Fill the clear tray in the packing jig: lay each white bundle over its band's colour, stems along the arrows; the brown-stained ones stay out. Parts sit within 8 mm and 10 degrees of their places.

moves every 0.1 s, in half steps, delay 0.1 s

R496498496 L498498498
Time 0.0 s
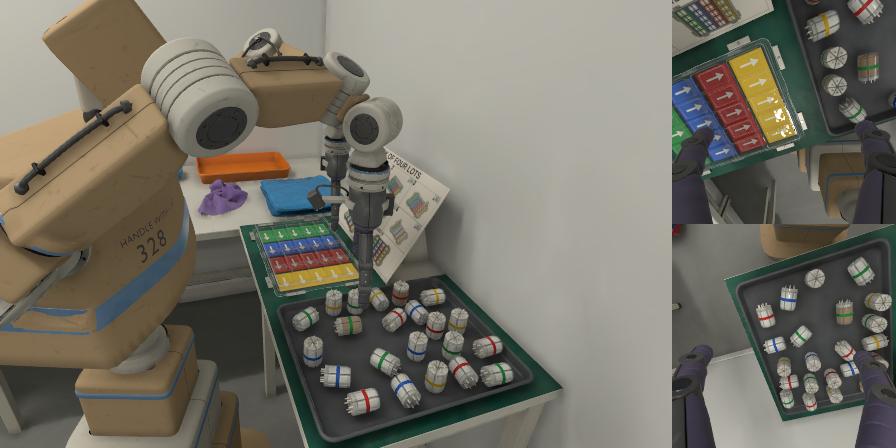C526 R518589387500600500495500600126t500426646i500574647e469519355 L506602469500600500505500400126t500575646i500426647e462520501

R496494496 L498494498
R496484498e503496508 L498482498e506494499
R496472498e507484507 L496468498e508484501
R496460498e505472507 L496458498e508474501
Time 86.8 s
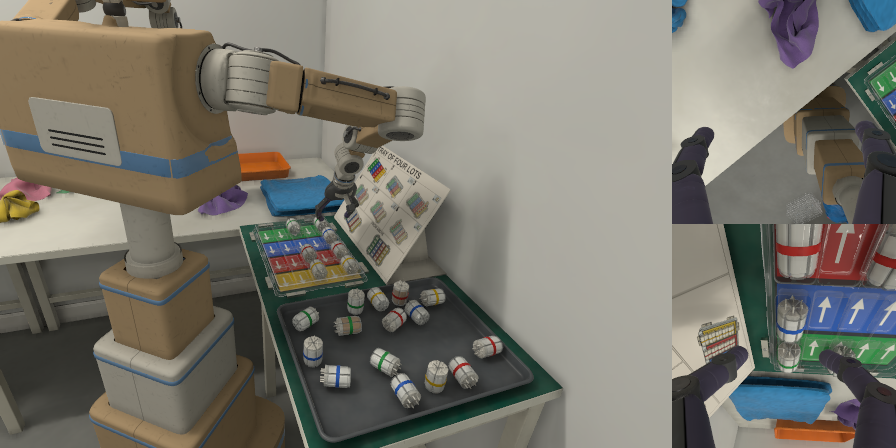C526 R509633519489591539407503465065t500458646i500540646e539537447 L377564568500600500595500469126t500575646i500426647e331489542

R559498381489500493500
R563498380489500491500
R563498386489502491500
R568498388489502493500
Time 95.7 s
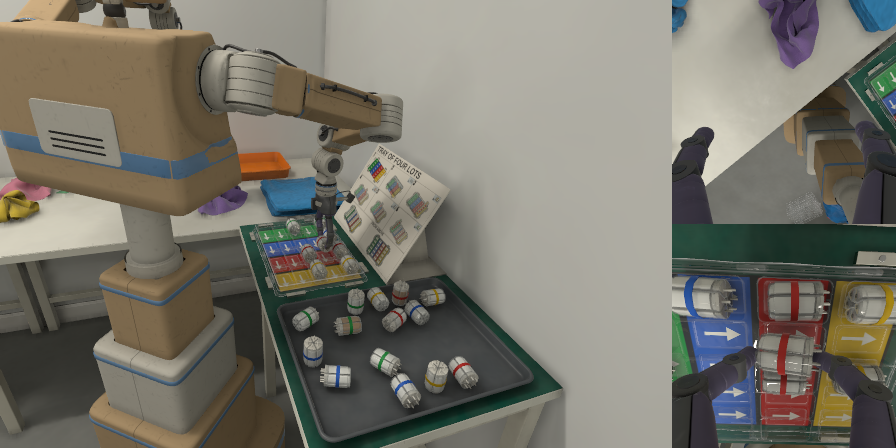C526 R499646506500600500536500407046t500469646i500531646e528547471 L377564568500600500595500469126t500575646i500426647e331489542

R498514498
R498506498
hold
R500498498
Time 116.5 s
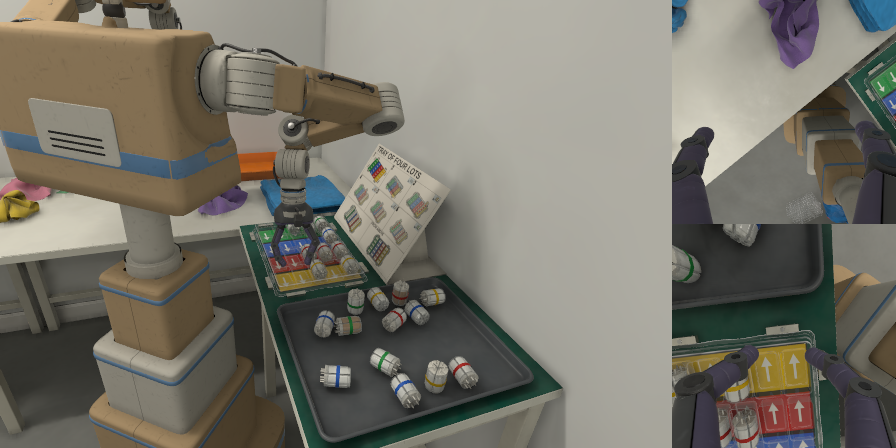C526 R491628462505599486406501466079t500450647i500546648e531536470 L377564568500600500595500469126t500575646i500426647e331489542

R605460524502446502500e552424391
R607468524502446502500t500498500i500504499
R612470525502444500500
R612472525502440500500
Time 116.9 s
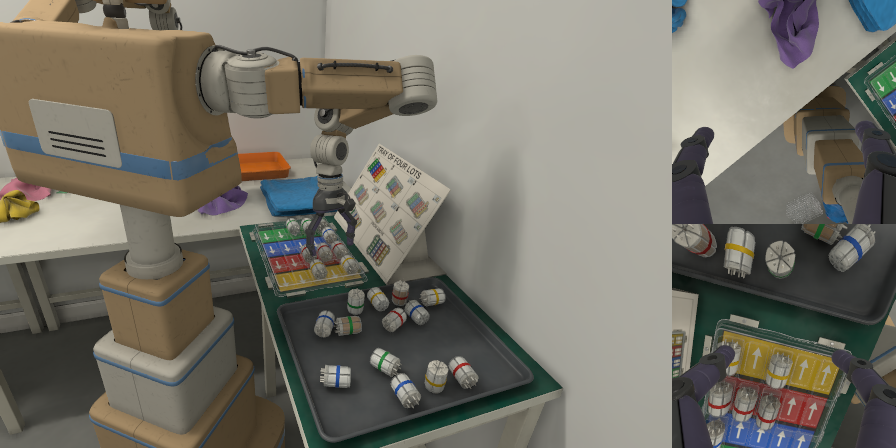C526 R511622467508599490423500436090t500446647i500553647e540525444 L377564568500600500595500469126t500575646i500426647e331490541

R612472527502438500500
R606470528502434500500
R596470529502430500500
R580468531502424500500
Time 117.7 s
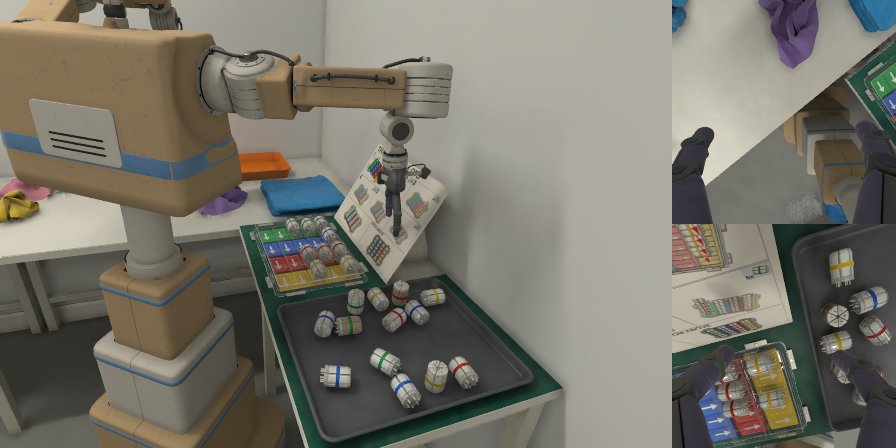C526 R542609480507600502524500403091t500446647i500553647e540523429 L377564568500600500595500469126t500575646i500426647e331489542

R441464527498420502500e499478530
R418468524496424502500
R402470521498430502500
R393470518498436504500
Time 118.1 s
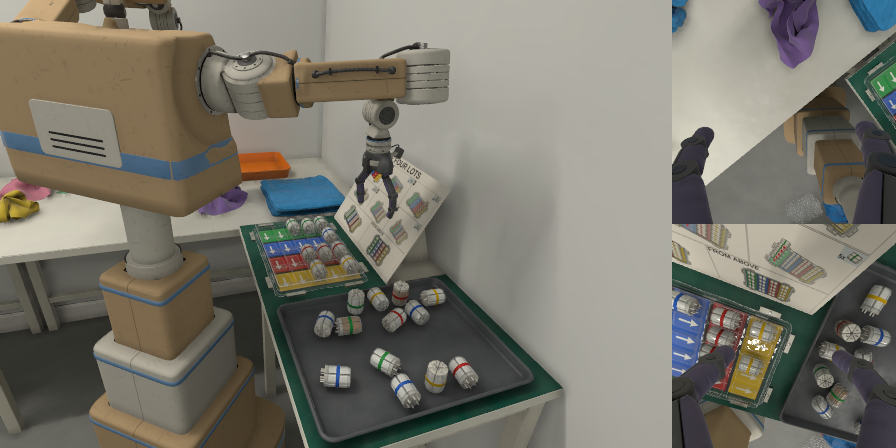C526 R526603486504600504573500432091t500446647i500553647e540518436 L377564568500600500595500469126t500575646i500426647e331490542

R385472515496440504500
R381474514496442502500
R377476514496442502500e467452600
R377476516496444502500e454440606
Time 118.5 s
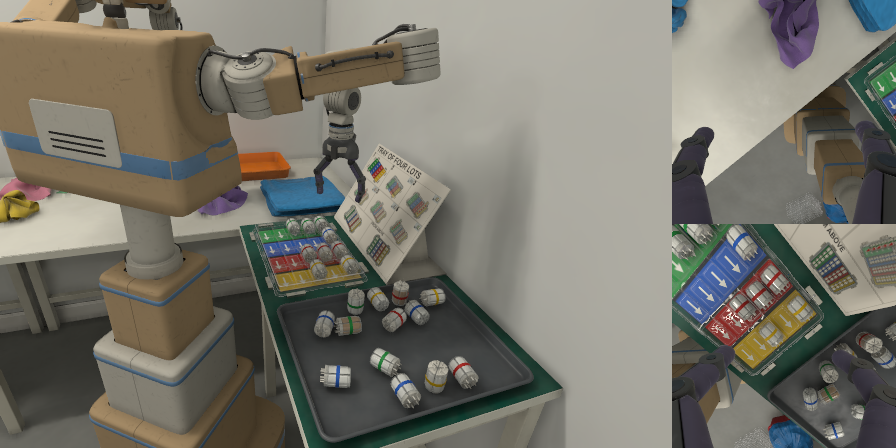C526 R501597490502600502596499470091t500446647i500553647e536509454 L377564568500600500595500469126t500575646i500426647e331489542

R383476513496446502500e439444604
R394478510496452502500e440460589
R412482508496460502500e446472571
R436486505498472504500
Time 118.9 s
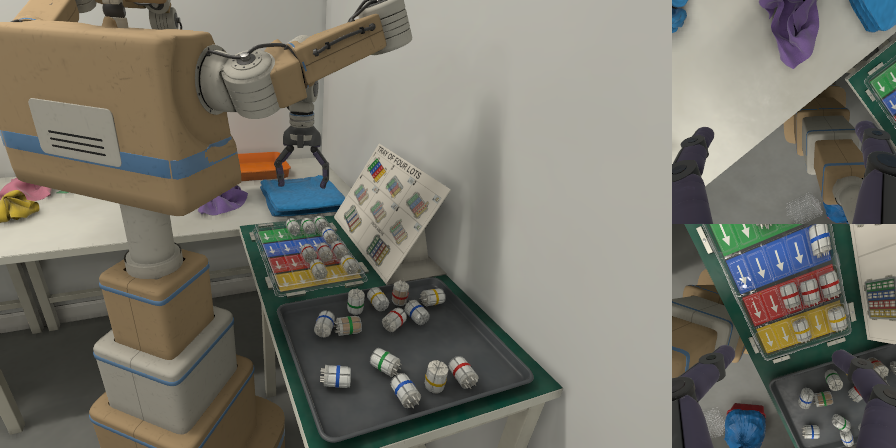C526 R478593493501600500600499509091t500446647i500553647e523499474 L377564568500600500595500469126t500575646i500426647e331489542

R460490503500484502500
R480494500500492502500
hold
hold
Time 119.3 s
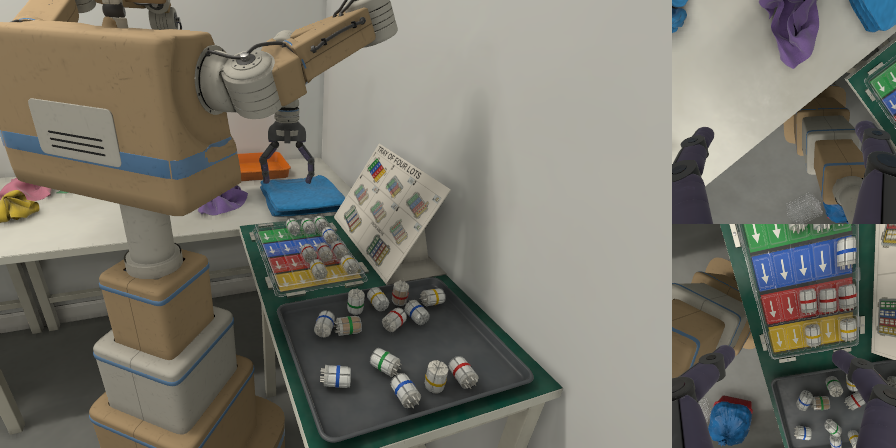C526 R474592494500600500599500514091t500446647i500553647e519498478 L377564568500600500595500469126t500575646i500426647e331489542

hold
hold
R500498498
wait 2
R513502492498512500500t500504500i500497500
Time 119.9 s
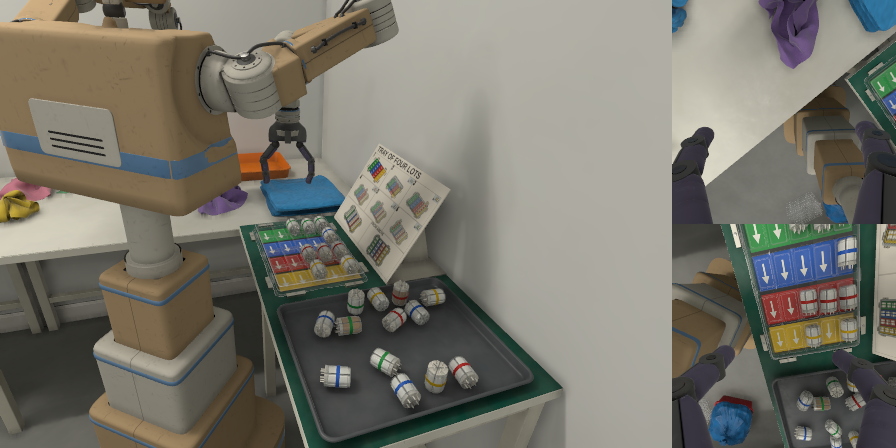C526 R475592494500600500599500514091t500446647i500553647e519498478 L377564568500600500595500469126t500575646i500426647e331489542

R528508485498526500500t500512500i500489500
R552518476498546502500i500489500
R573526467496564504500t500500499i500498500
R586530462497576506500t500502499i500493499
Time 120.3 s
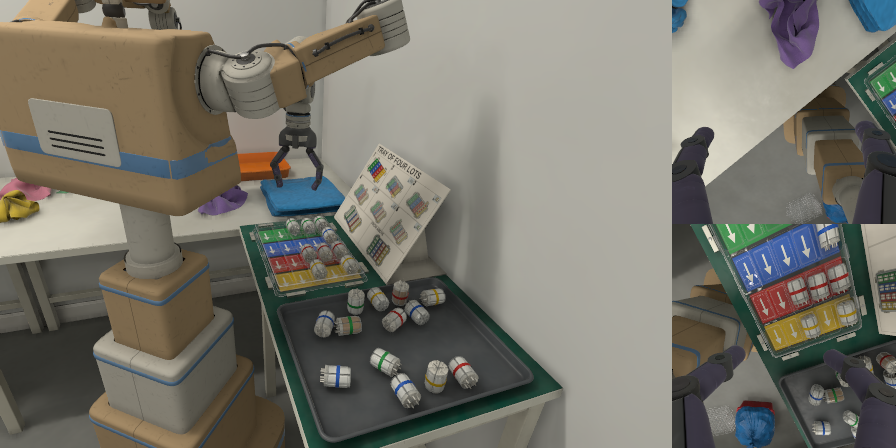C526 R488597488496600498596503474074t500454646i500545647e529504467 L377564568500600500595500469126t500575646i500426647e331489542

R586530462496578504500t500498500i500497500e555544397
R586530462496578504500t500501500
R586530462498578504500t500501500i500498500
R586530460499578506500t500507499i500491499
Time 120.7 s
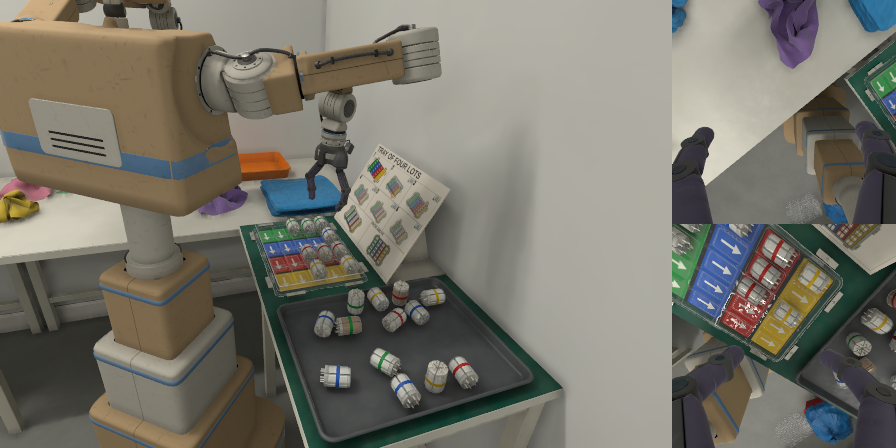C526 R505604481491600499570506429069t500455646i500541647e540516441 L377564568500600500595500469126t500575646i500426647e331489542

R586530462501578506500t500503500i500501500
R586530462502580504500i500502500
R588532462502582504500
R588530462502580504500i500502500
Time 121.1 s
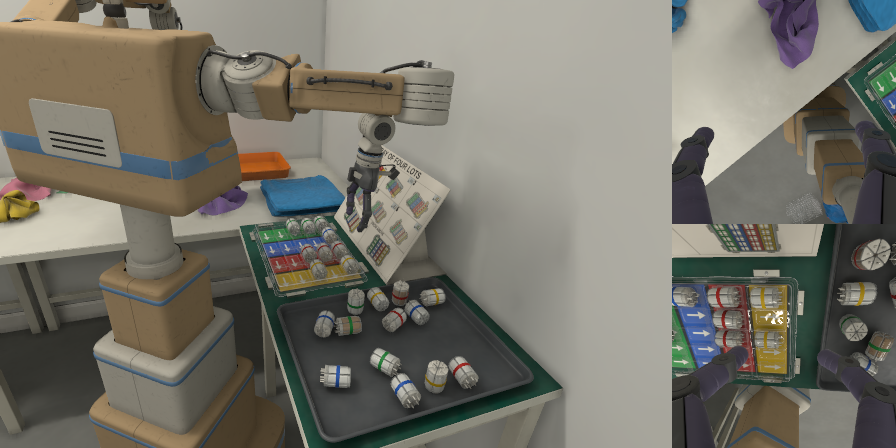C526 R524611473487599507517509402065t500458646i500540646e539528418 L377564568500600500595500469126t500575646i500426647e331489542

R588530462504580502500e481520438 Le504502502
R588530462504580502500e480510446
R588528462504580502500e481514458
R587528466506580499500e482514464
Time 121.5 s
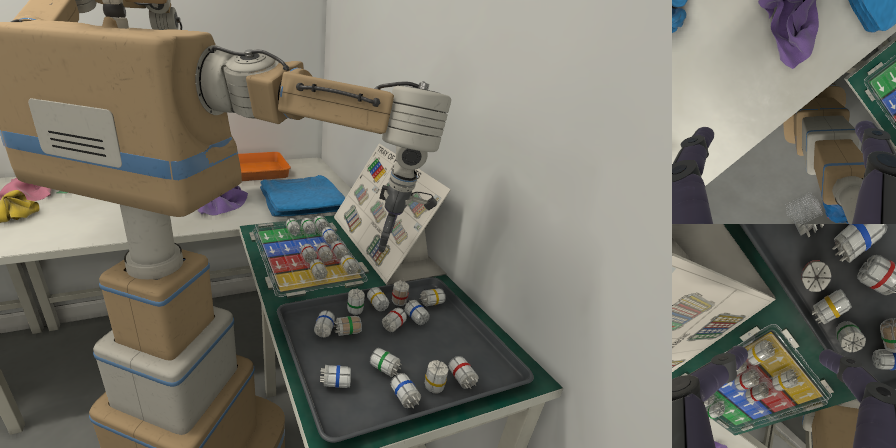C526 R543619465490598516458511410066t500458646i500541647e534533405 L377564568500600500595500469126t500575646i500426647e331490542

R585530466508580497500e487510473
R586536464508580497500e490508481
R581536469508574497500e498510496
R569540472506566497500
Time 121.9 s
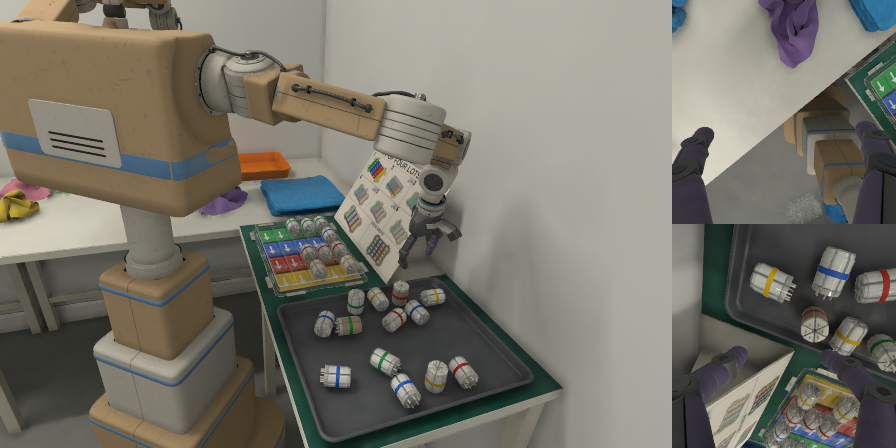C526 R564628456503597524412514455066t500458646i500541647e532535401 L377564568500600500595500469126t500575646i500426647e331490542

R552540482506550495500
R533534490504530496500e510492519
R514522498e513488523
R500510502e508492515
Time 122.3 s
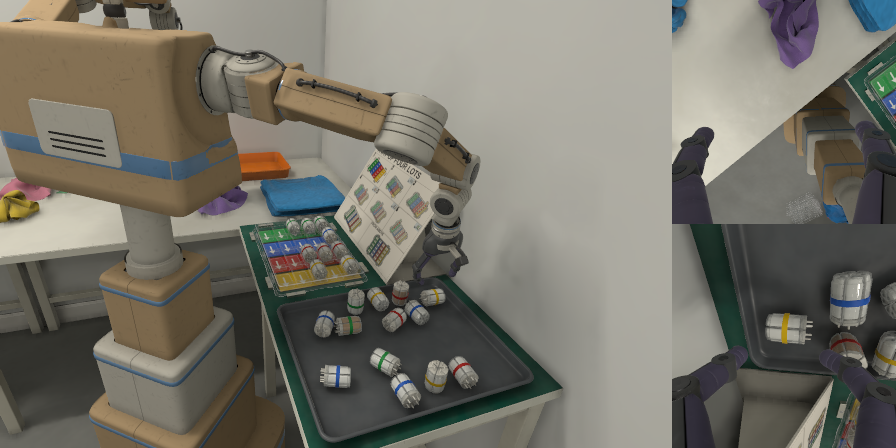C526 R570636453509597524405515472066t500458646i500541647e533535404 L377564568500600500595500469126t500575646i500426647e331490542

hold
R498496500500500498500
hold
R498498502
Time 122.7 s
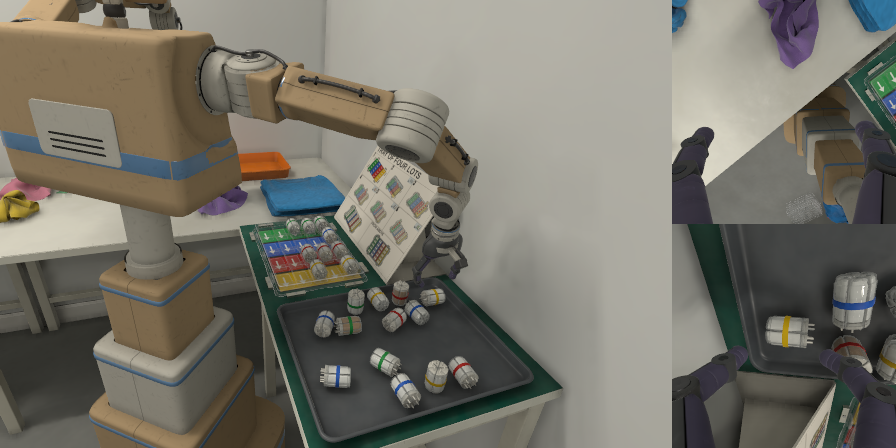C526 R570636454510597524405516472066t500458646i500541647e533534404 L377564568500600500595500469126t500575646i500426647e331490542

R498506502
R498518502
R498530502
R498538502502498498500
